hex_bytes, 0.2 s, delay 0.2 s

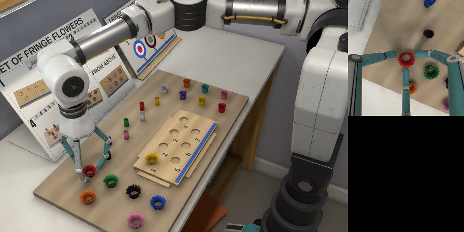R -224 714 605, 0 100 0, 88 0 -47, 45, tips 0 -29 199, 25 14 199, -25 15 199. Base. Camera 756, 0 66 75, 100 0 0

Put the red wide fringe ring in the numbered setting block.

8028057FD800800800BE5800800800800800800800800800800800800
